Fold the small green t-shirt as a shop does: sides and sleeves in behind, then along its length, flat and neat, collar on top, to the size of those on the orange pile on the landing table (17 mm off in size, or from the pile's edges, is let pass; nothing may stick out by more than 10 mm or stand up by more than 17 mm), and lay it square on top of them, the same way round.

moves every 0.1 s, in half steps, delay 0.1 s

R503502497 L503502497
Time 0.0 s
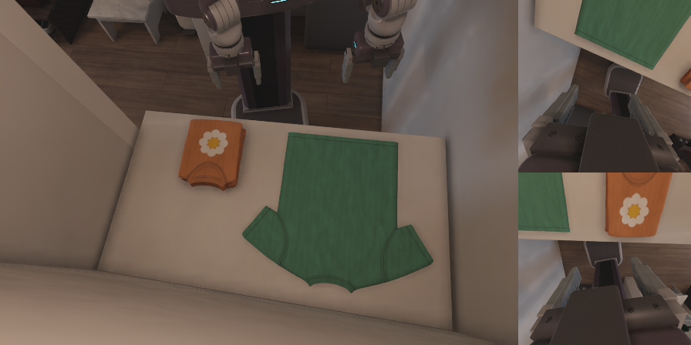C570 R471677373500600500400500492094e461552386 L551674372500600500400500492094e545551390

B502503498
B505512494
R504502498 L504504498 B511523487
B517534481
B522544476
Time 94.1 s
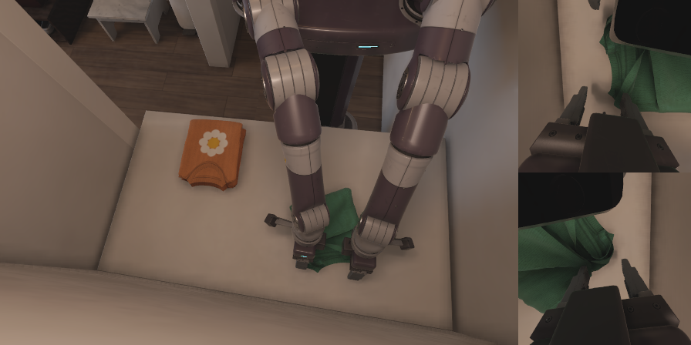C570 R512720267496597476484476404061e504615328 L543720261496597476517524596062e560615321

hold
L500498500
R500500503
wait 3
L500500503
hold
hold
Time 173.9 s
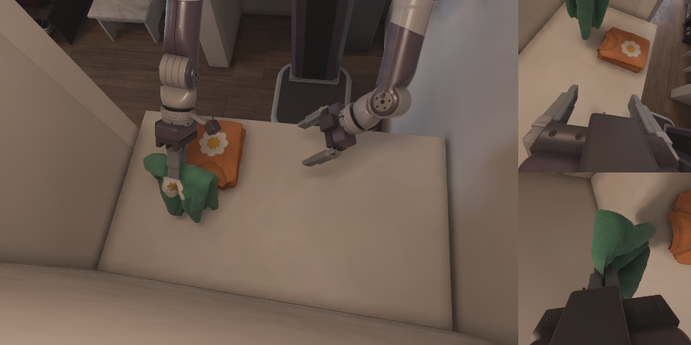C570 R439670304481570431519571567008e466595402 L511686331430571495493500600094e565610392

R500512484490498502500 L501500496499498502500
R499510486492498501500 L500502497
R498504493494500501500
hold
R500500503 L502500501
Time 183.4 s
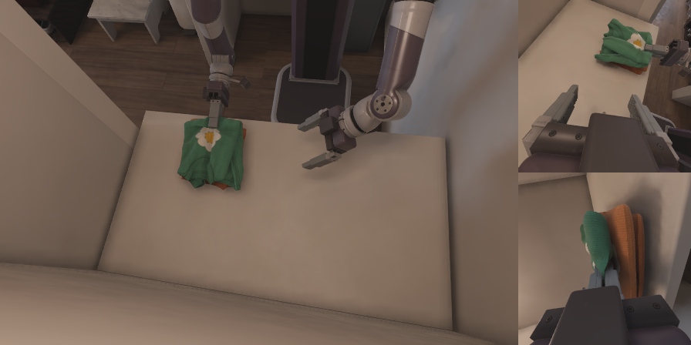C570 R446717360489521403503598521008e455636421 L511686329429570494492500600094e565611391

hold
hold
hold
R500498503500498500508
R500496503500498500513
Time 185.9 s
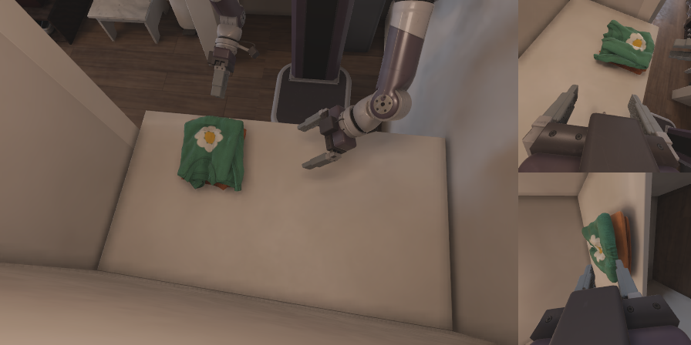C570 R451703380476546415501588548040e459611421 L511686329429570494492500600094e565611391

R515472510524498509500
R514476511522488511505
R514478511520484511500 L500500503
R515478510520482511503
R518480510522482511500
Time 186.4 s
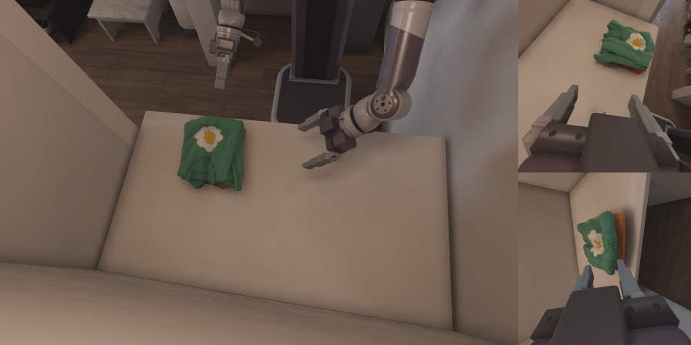C570 R455696383477561424490576564048e466594421 L511686329429570494492500600094e565611391

R518480510522482511503
R518482510522480511500
R519482508522480511503
R519484508522480511500
R518486510522480511500
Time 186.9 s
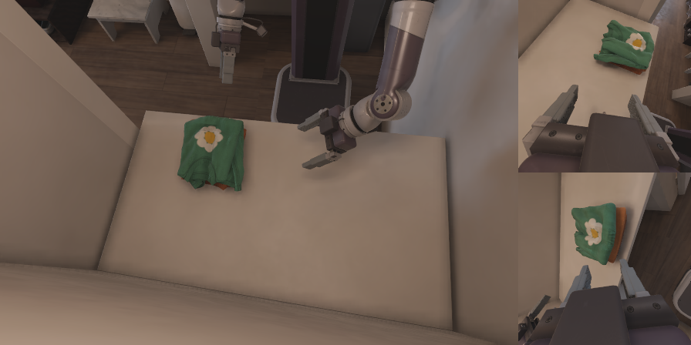C570 R460691386483575436468558575054e470579424 L511686329429570494492500600094e565611391

R518486510520478511500
R516488508518478510500
R516490508519476508500
R518490507519476508504
R518490507518476507500
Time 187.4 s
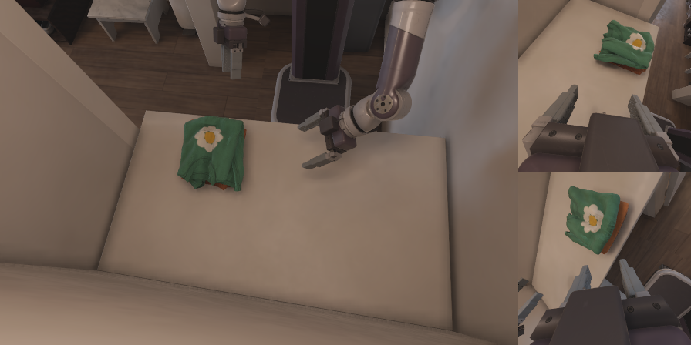C570 R464687387488583446449542576054e473572426 L511686329429570494492500600094e565611391

R516492505518476507500
R515492507518476507500
R515492507516476508500
R515492507516476508500
R515494507518476507503
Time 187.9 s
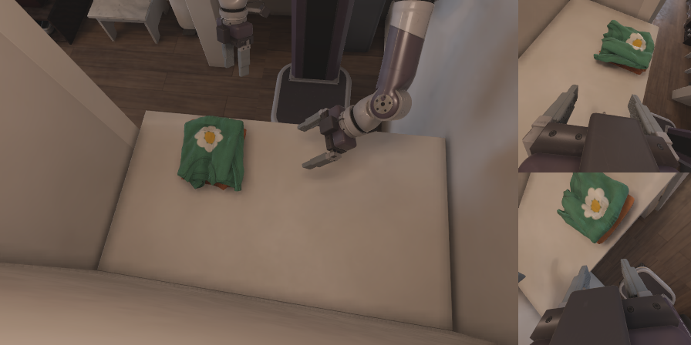C570 R468685389493590458431526567058e475566428 L511686329429570494492500600094e565611391

R515494504516476505500
R513492503516476505505
R510494503515478504500
R510494503515478504500
R512496505515478504500
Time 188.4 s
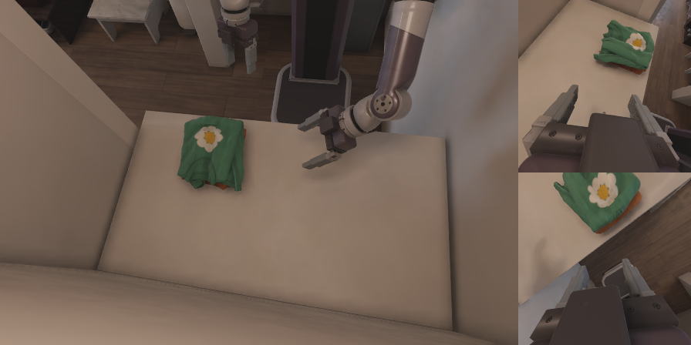C570 R471683390496595471416513553063e478562429 L511686329429570494492500600094e565611391

R510494503513478503500
R510496503513480503500
R509498502513482500503
R506500502508486499500
Re492482450
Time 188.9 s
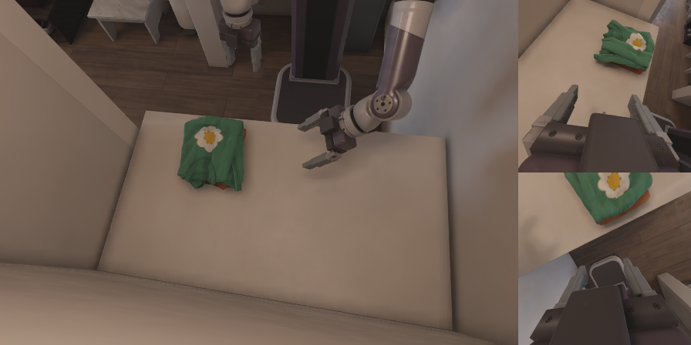C570 R474681390498598482408505538066e479560426 L511686329429570494492500600094e565611391

Re492482450
Re493482448
R500500503502498501500
R503500503504494501500
R507500504506490499500
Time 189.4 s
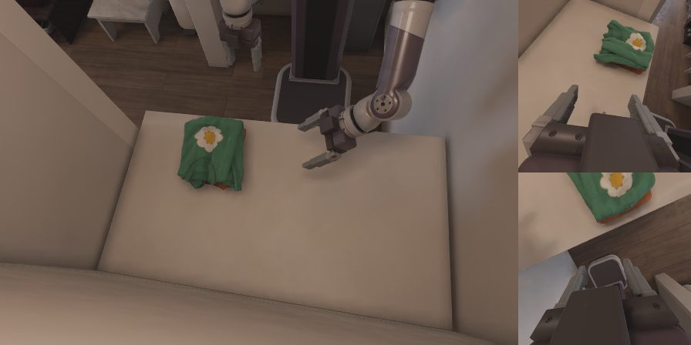C570 R474681390498599483406504535066e479560426 L511686329429570494492500600094e565611391

R507500504507486501500
R507498504510484500500
R506498502510484500503
R506500502510484500500
R505500504510486500500
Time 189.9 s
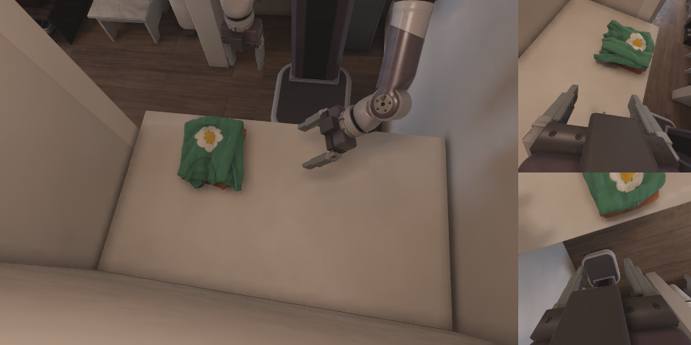C570 R476681390500600491403502523069e480561425 L511686329429570494492500600094e565611391

R505498504508486499500
R506500502507486501500
R506502502507488501500
R505500504506492499500
R503500503503496500500
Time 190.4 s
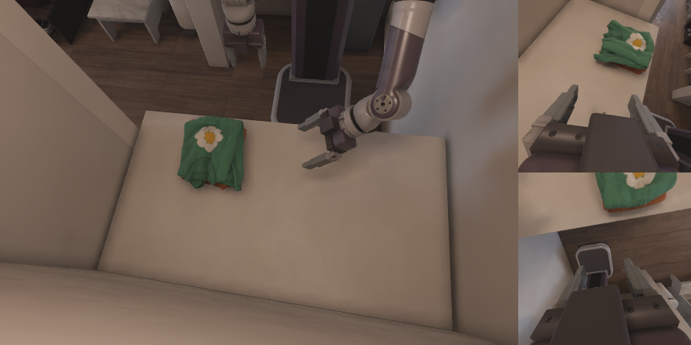C570 R477681391500600499401500511069e480561423 L511686329429570494492500600094e565611391

hold
hold
R499500502
B504497500
B511491500
B520484501
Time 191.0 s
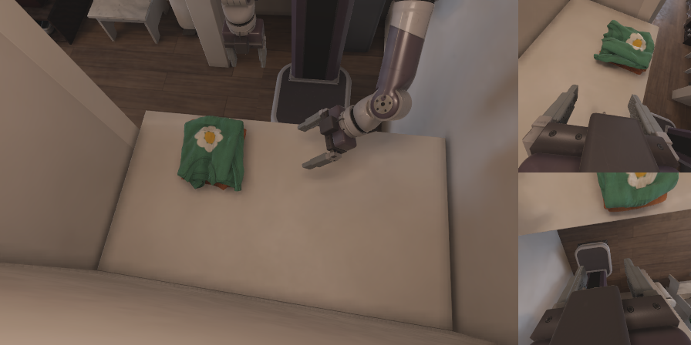C570 R477680391500600500400500509069e480562423 L511685329429570494492500600094e565611391

B529478501
B537472501
B544466501
B548462502
B551460502
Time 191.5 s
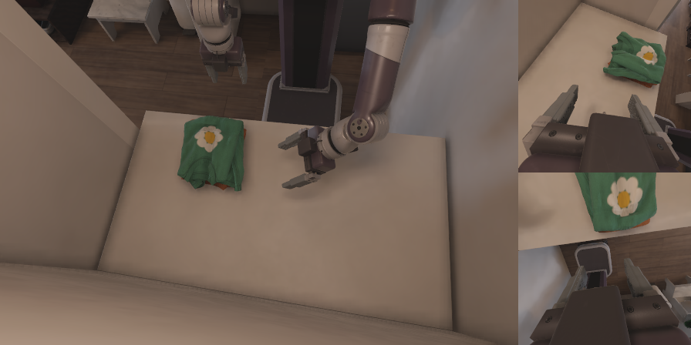C570 R463680376500600500400500509069e465561408 L497685314429570494491500600094e550611376

B552460501
B552460501
B550462502
B546465502
B541469501
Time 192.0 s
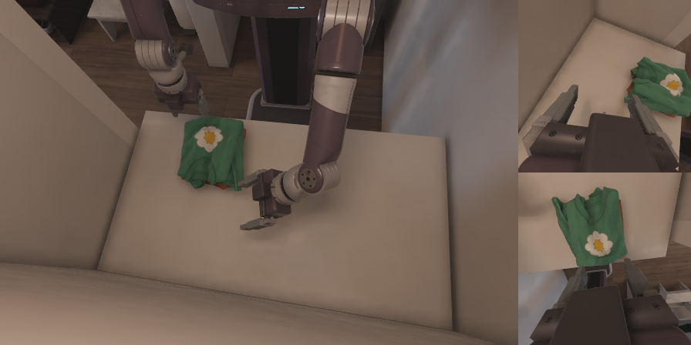C570 R438680350500600500400500509069e441562383 L472686289429570493491500600094e526611352

B533474501
B525480501
B516487500
L506498505500500500500 B508494500
hold
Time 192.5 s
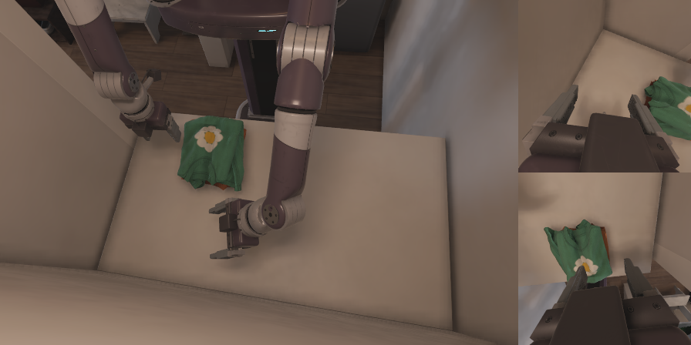C570 R422681335501600500400501508069e426561368 L456686275430571493491500600094e511611337

hold
hold
hold
hold
R501502506498496499500 L502502504498504499500
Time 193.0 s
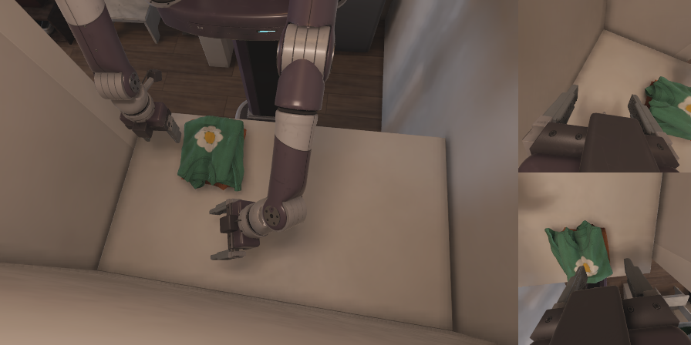C570 R423680335500600500400500508069e427561368 L458686275429571493490500600094e512611337

R504502511497492500500 L506504508498508496500
R503504513497490500500 L508506509497510495500e497496495
R501506514496490499503e496500499 L507506511497512495500e494488492
R500508516496488499500e491502508 L505508512497514495500e493486489
R499508517496486499500e491502511 L507510514496514492500e490488490
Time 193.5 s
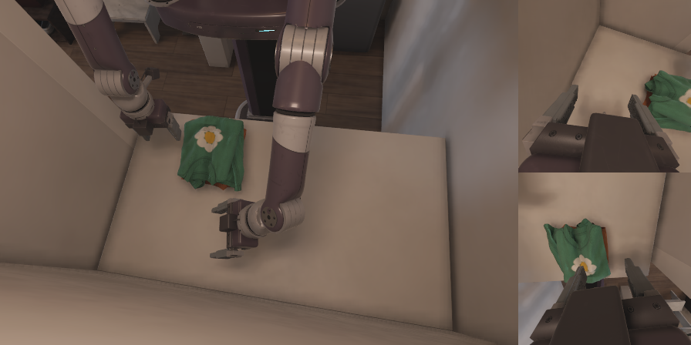C570 R423682337501600498400501502072e426561368 L459687276432573497498502600094e511610336

R500506518497484497500e490502510 L507510514496516492500e490490490
R502506520494484498500e489500507 L507510514496518492500e490492490
R502510520494484498500 L509512515495518491500e488490490
R499510520496484499503e494506508 L507512516495518491500e488490493
R499510523496482499500e493504505 L509514518495518491500e489494494
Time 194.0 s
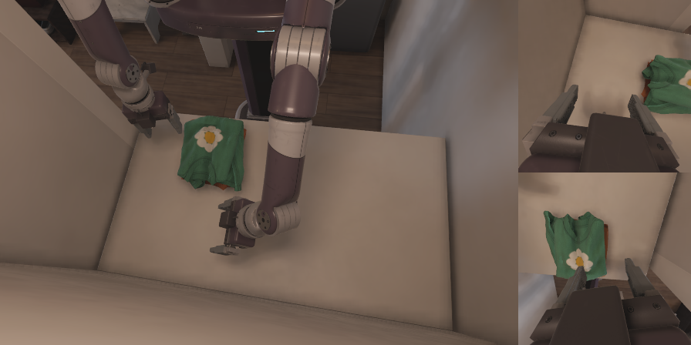C570 R422684342504600493401503486074e424562371 L460691280438579505515506599094e509607332

R501508521494480498500e492502504 L509512515495520491500e488496495
R501510521494480498500e491504505 L507514516495520491500e487498494
R499510523494480498500 L507514516495520491500
R499510523493480496500 L508516519493522489500
R501508524493480496503 L508514519493522489500
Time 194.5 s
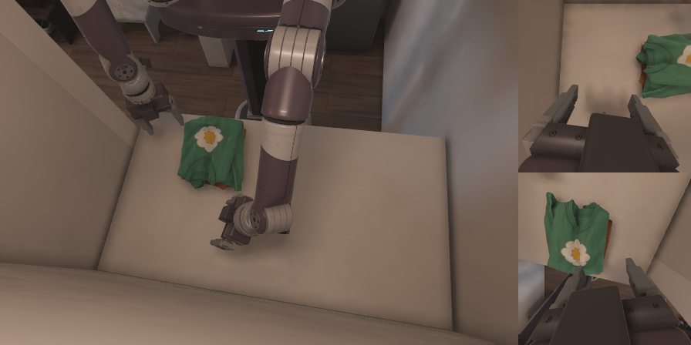C570 R422687347507599489405504470075e422563374 L462694283446583511532508594094e508606331

R501508524494480498500 L506514518494522492500
R499510523494480498500 L507516516492522494500
R499512523494480498500 L507516516491522495500
R500510526494480498500 L506514518493522496500
R500510526494480498500e497522544 L506516518494522495500e486498501
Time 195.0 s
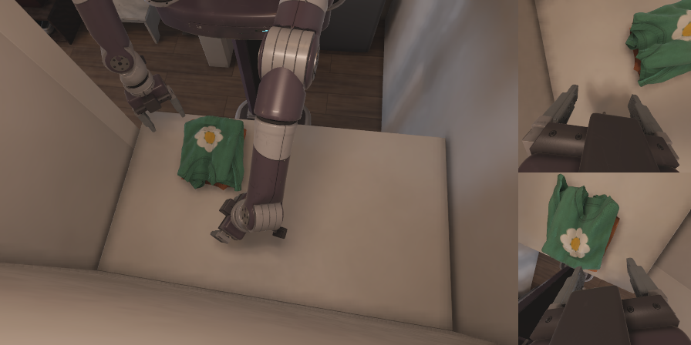C570 R421690353513598485412504452078e421568386 L463698288455588515552512585094e505607332

R499510523494480498503e495518535 L504516517492522494500
R499510520496482499500 L504516517493520496500
R500508518496484499500 L506514515493520496500
R502508520496484499500 L507514514493518496500
R499508520494484498500 L506512515493518496500
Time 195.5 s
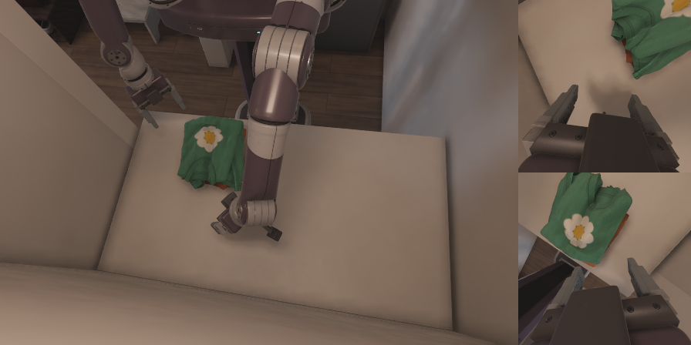C570 R420693359518597482422503437081e421573394 L464702292462591518568515572094e503607332

R500508518496484499500 L504512514495518496500
R500508516496486499503 L503514513495516496500
R502508517496486499500 L504512511494514498500
R502506517496488499500 L504510511494512498500
R501504514497490500500 L504508511497512497500
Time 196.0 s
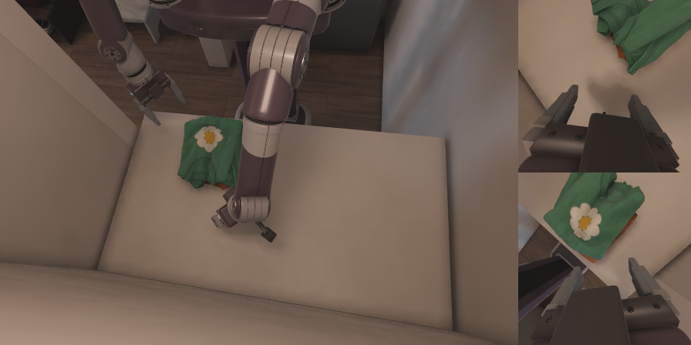C570 R420695363522596481432501427084e418574396 L464706295467593518579516559094e501607333

R502504510498492499500 L504506508497510497500
L503504505
R502502504
hold
hold
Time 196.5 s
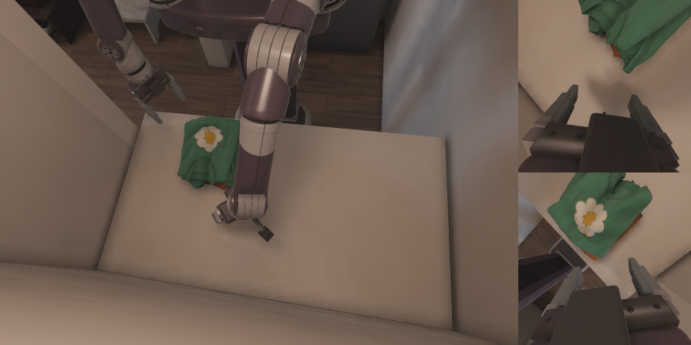C570 R420696365524595481436500423084e417575396 L465707296470594518583516554094e500607333

hold
hold
R504498501 L504500501
L504498501
R504498501 L504498501
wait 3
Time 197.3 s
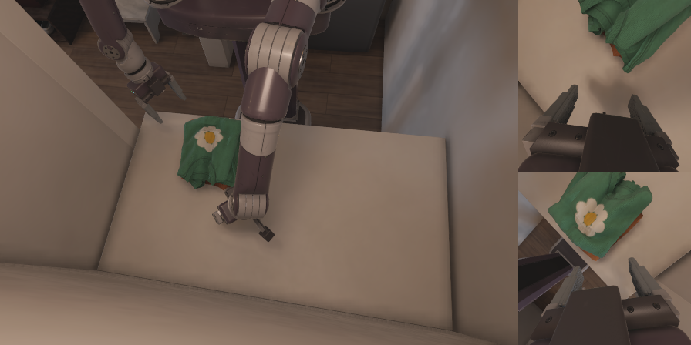C570 R420695365524595481436500423084e417575396 L465707296470594518583516554094e500607333

R505500494500496503500e494500485 L505500504500498500500
R506500487500494503497e492496472 L506498505502494501500e497498500
R505500481502492504500e493498484 L508498506503492500500e500492500
R505500478502492504500 L511498506503490500500
R505498475502492504500 L511498509504488501500
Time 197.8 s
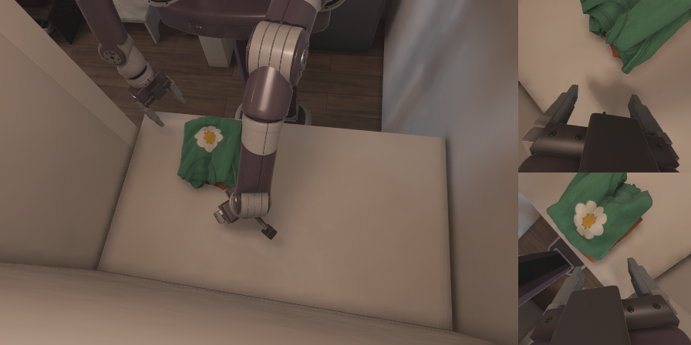C570 R420696362523596483440500420081e417574392 L466707297469593518580515558094e501605333

R506498474502490507496 L511496509504488501500
R506500471502488507500 L511498509504488501500
R506500471503488505500 L511496509506486499500
R507498469503488505500 L510496510506484499500
R507498469502488507496 L510498510506484499500
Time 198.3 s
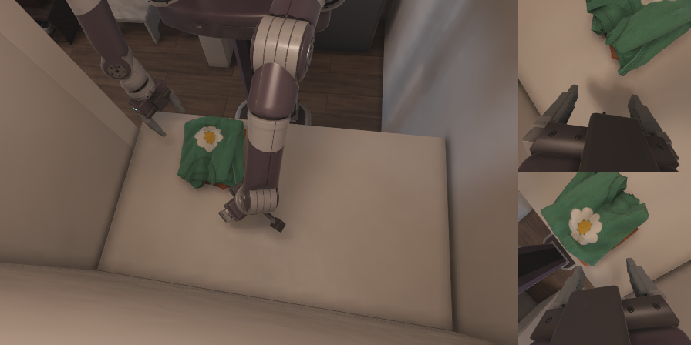C570 R421696354519597488448500414077e418574384 L469706299467593518572512568094e503603333

R505500468502486507500 L510498513506484499500
R505500468504486508497 L510498513506484502500
R507498467504486508500 L510498513506484502500
R507498467504486508497 L510498513507484501500
R507498467506486505500 L509498515507484501500
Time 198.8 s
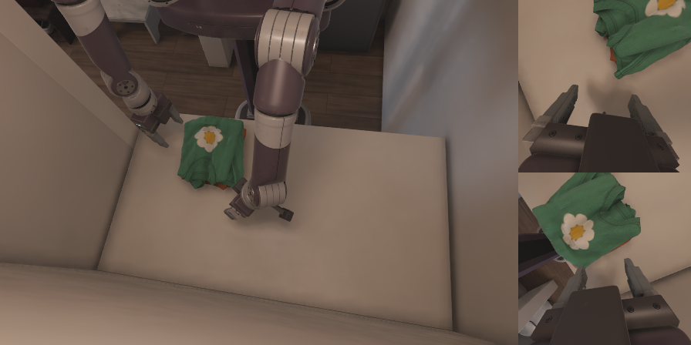C570 R422696345514599494460500408067e420573372 L471706302464592518561509579094e505600333

R505500468510488503497 L507500514506482502500
R505502468512488502500 L507500514505482504500
R505504468512488502497 L506500515505482504500
R506504471512488502500 L506500515505482504500
R506506471510488503500 L507500514505484504500
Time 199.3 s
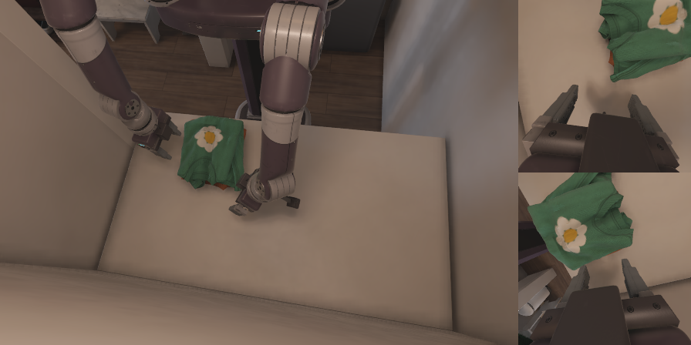C570 R423696336511599505471508405061e421574360 L472706305459590516547506588094e507598334

R504508473510488503500 L507502514505484504500
R504508473510490503495 L507500514503484505500
R503508474510490503500 L506502515503484505500
R505508475510490503500 L504500514505484504500
R506510477512490502500 L504502514505484504500
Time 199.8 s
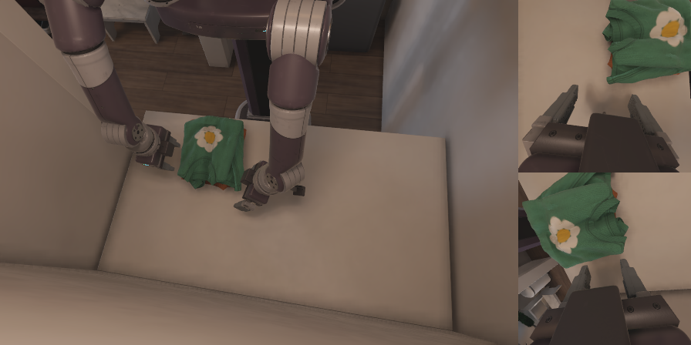C570 R424698329507598517481518404056e424581354 L473706309453588512532504595094e509596334

R505510478510490500496 L505502512502486504500
R502508481509490502500 L505502512502488504500
R503508484507492504500 L503500513503488503500
R504508485506492502500 L503502513505488504500
R504508485506494502500 L502502510502490504500
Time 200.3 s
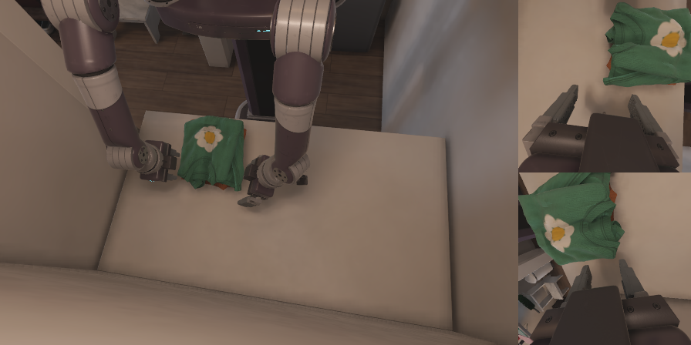C570 R424701323504596526489527404052e426588349 L474707312450586509520502598094e511595335

R505506488506494502500 L504502508502492504500
R503506490504494501497 L504502508502492501500
hold
hold
hold
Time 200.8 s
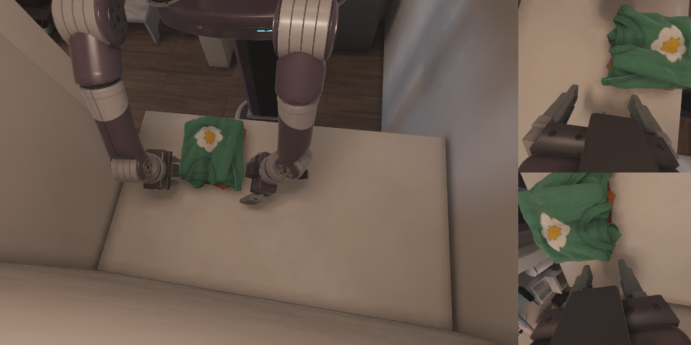C570 R425702320502595530493530405049e427594346 L474707313448585506513501599094e511595336

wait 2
R502504501
R503508503
R503512503
R505516504
R503518505
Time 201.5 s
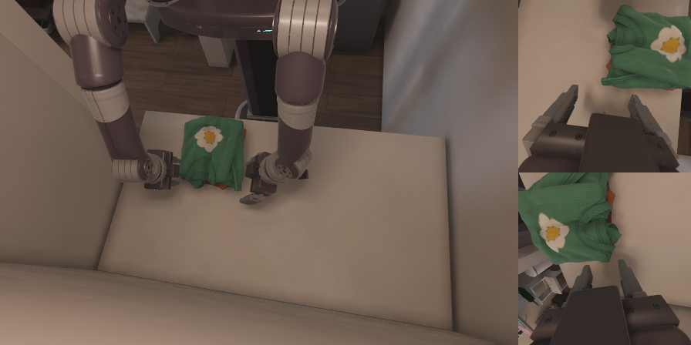C570 R425704320502595530493530405049e427595346 L474707313448585507513501599094e511595336

R503520505
R502520504
R503520503
R505520504501500498500
R503518505
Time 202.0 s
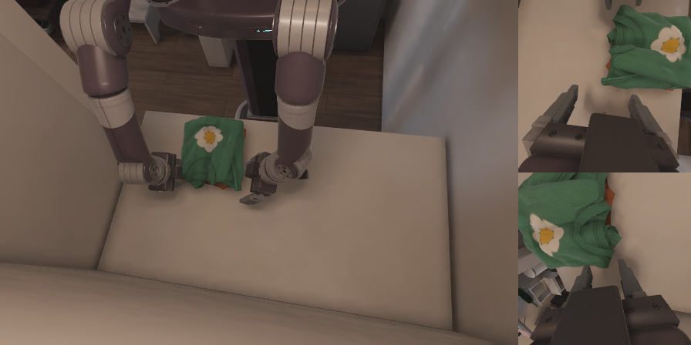C570 R425710321502595531493531405049e427600345 L474707313448585507513501599094e511595336

R503518505
R503516503
R503514503
R502510504500502500496
R503506505
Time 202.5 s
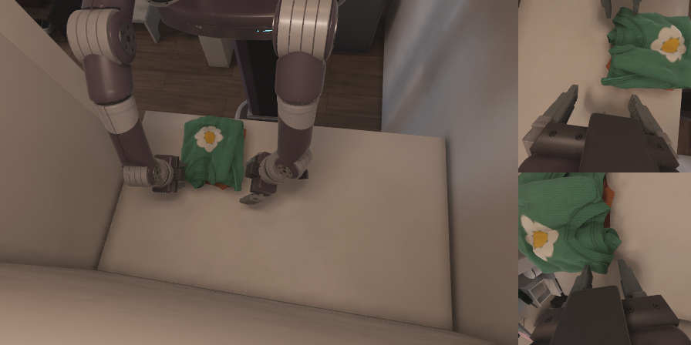C570 R425714322503595531493531405049e427603344 L474707313448585507513501599094e511595336

R503502505499500502496
R502498507
R502498507500500500496
R503500505
R503500505500500500496
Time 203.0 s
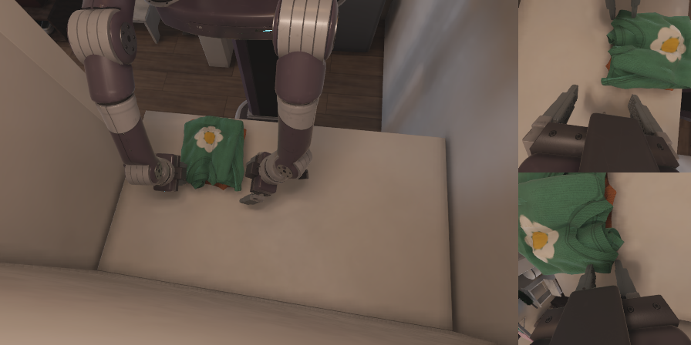C570 R426715323503595531493531405037e427603344 L474707313448585507513501599094e511595336

R502498507
R502498507500500500496
hold
R503500505500500500496
R502500507
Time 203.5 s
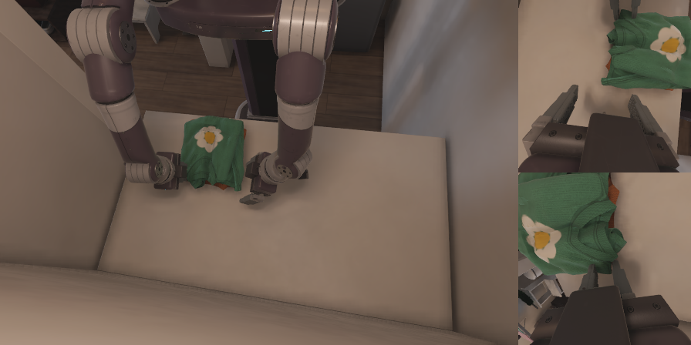C570 R426715324503595531493531405029e427602345 L474707313448585507513501599094e511595336

R502498507500500500496
R503498505
R503500505500500500496
hold
R502500504499500502496
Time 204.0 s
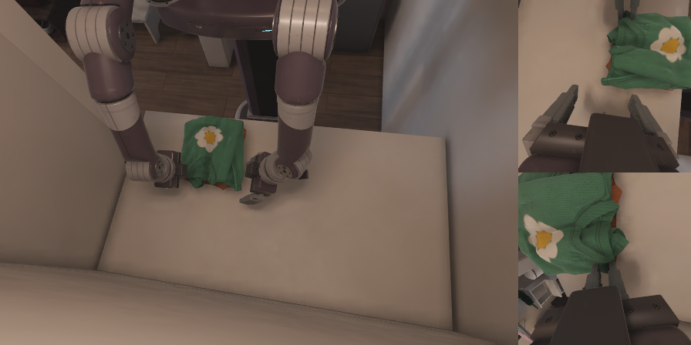C570 R426715325503595531493531405017e427602345 L474707313448585507513501599094e511595336

R502498501
R502498501500500500496
hold
R502500501500500500497
hold
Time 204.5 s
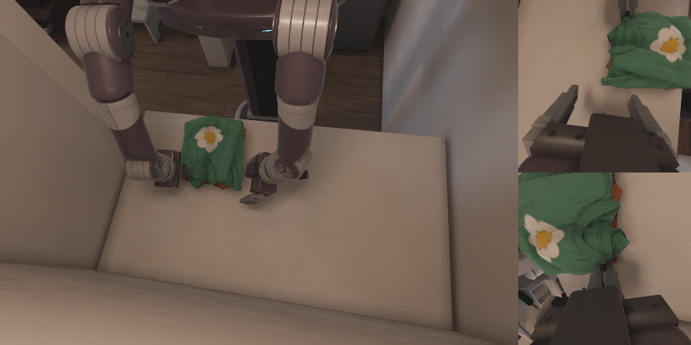C570 R426715325503595531493531405009e427602345 L474707313448585507513501599094e511595336

R503500503500500500497
hold
hold
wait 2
R502494501500500500506
R500490503
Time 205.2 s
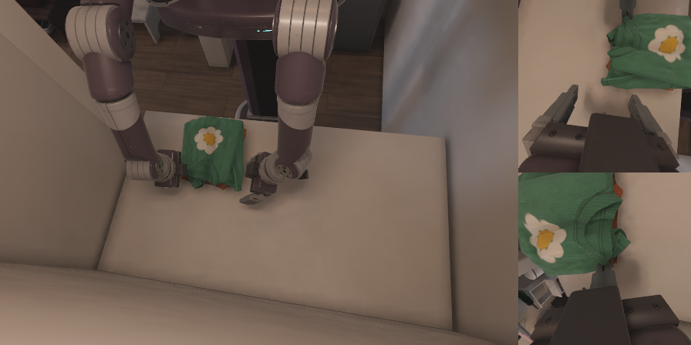C570 R426715325503595531493531405003e427602345 L474707313448585507513501599094e511595336

R501486506499500502500
R501482506
R502480504
R501478506
R502478507
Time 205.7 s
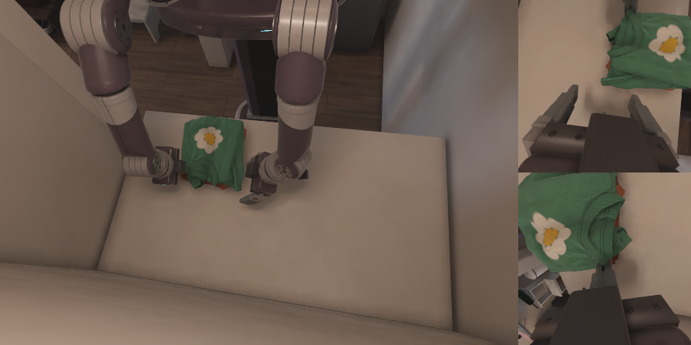C570 R426710326502595530492530405003e427596346 L474707313448585507513501599094e511595336

R501478506497500500500
R502478507
R501476506
R501478506
R501478506499498502500
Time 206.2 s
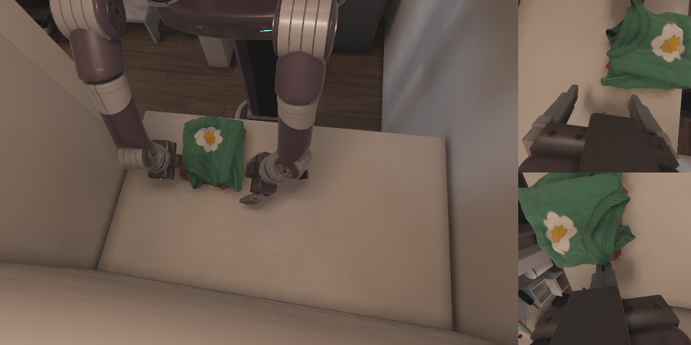C570 R425705327502596529492529405003e427591348 L474707313448585507513501599094e511595336

R502480507
R502482507
R501484506
R500488503
R502492501
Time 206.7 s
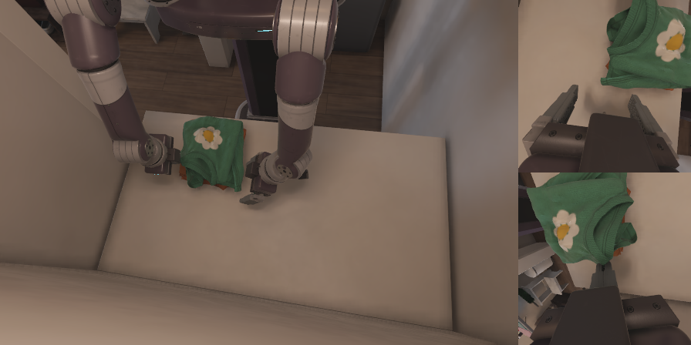C570 R425700329502596528493528404003e427587350 L474707313448585507513501599094e511595336

hold
R503500503498500499500
hold
hold
L497498503503500500497
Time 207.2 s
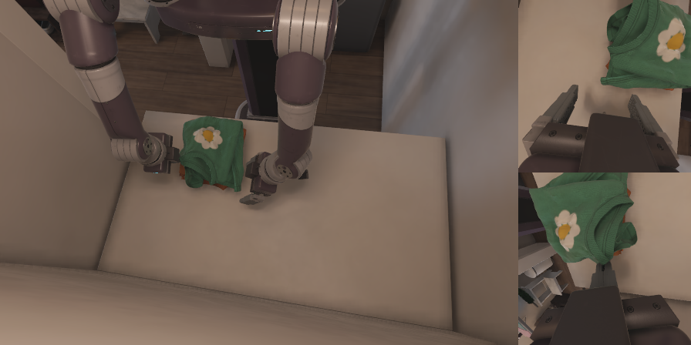C570 R425699329502596528493528404003e427586350 L474707313448585507513501599094e511595336

L492498504504500498493
L489496504503500497500
L487496503504500495495
L486496504504500495500
L485498506507500495494
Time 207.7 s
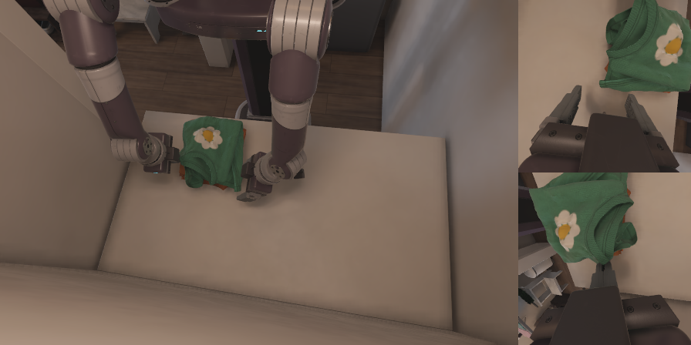C570 R425699329502596528493528404003e427586350 L471706313450586509513497599082e509594336

L485496506507502495500
L485496506505502494493
L485498506505500494500
L484500507508500494494
L482498506508500494500
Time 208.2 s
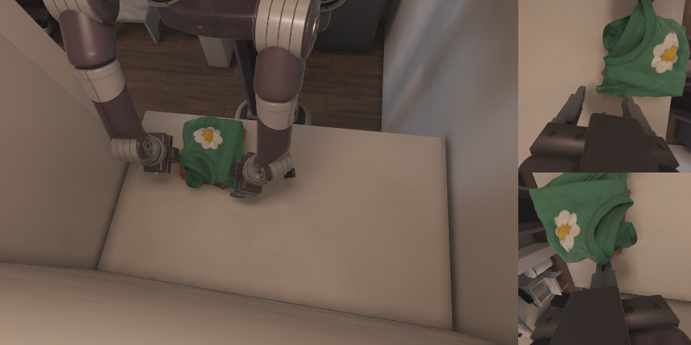C570 R425699329502596528493528404003e427586350 L467706315455588514513491599069e504594336

L483498504506500492493
L485500506506500492500
L486500507508500494500
L486502507508502494500
L486508507505502494496
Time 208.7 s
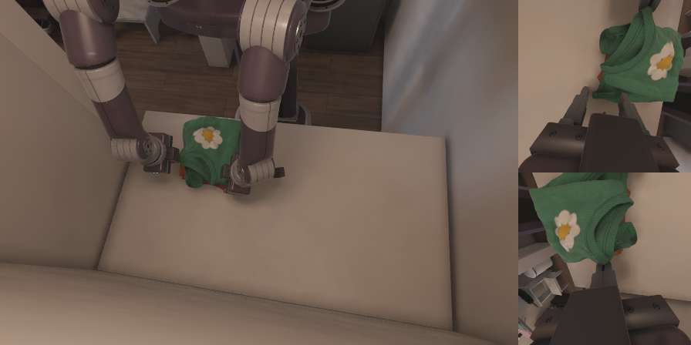C570 R425699329502596528493528404003e427586350 L462705316461590520513483598056e499595337

L486514507505500494500
L486518507505500494500
L489520507504502495500
L491520505504502495500
L492520506
